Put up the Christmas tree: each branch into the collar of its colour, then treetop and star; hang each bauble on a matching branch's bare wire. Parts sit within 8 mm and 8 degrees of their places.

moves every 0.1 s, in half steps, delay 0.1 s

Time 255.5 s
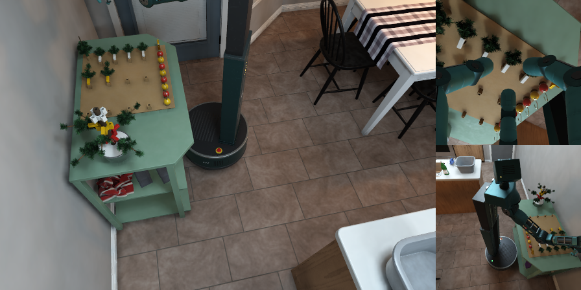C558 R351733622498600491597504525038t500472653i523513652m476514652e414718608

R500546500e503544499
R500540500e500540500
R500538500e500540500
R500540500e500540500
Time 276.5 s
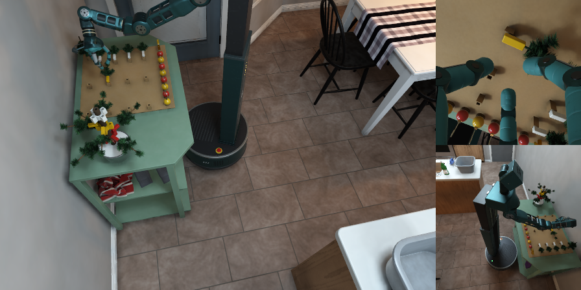C558 R351772544511598486491515598038t500473652i524514653m477513653e408731569

R489528560488500510500
R493518540492500508500
R496508518496500504500
hold
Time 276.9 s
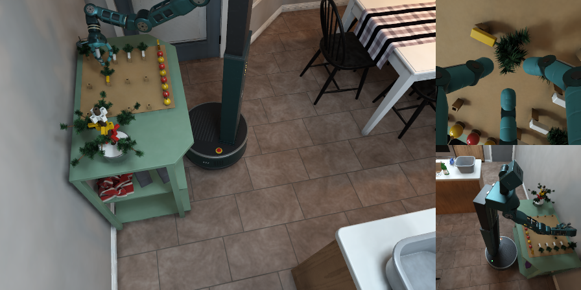C558 R349778555505597478490523597038t500473652i524514653m477513653e410733579

hold
R500518494
R502536488
R502542488
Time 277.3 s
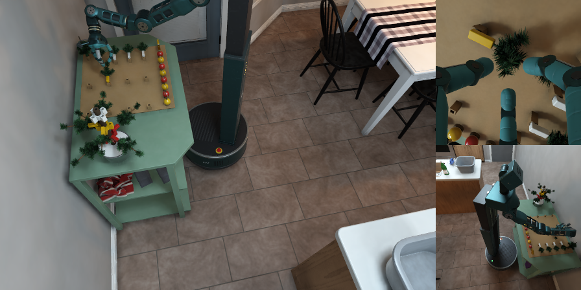C558 R349781554505597478490523597038t500473652i524514653m477513653e410733580

R500538490500502502500
R502528492
R502518494
R500508498
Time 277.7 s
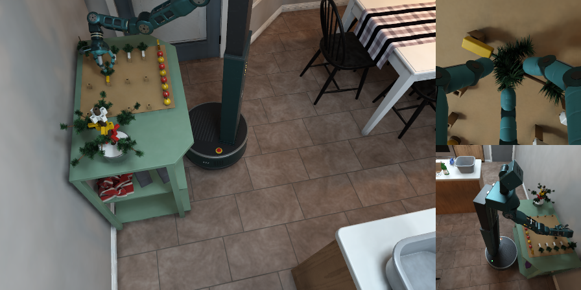C558 R349788552504597478491523597038t500473652i524514653m477513653e411736578

R500504500
hold
Rt500505500i495497500m505497500
hold
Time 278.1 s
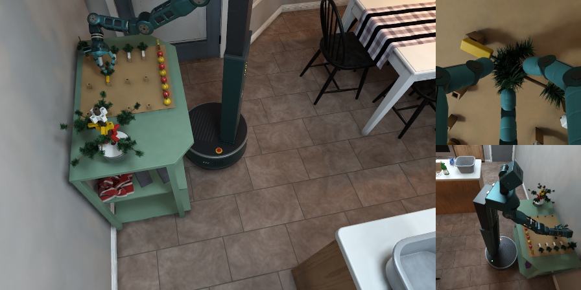C558 R349789552504597478491523597037t500473652i524514653m477513653e411736578

Rt500505500i495497500m505497500
Rt500505500i495497500m505497500
Rt500505500i495497500m505497500
Rt500505500i495497499m505497499
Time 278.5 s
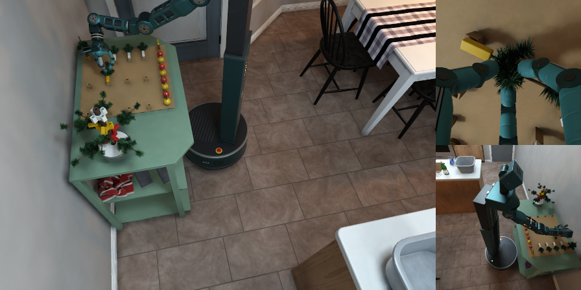C558 R349789552504597478491523597024t500480652i518510653m483510653e411736578

Rt500505500i499499499m501499499
Rt500504498i492496496m508496496
Rt500509495i486492492m514492492
Rt500512493i481489489m519489489
R500498500i482490490
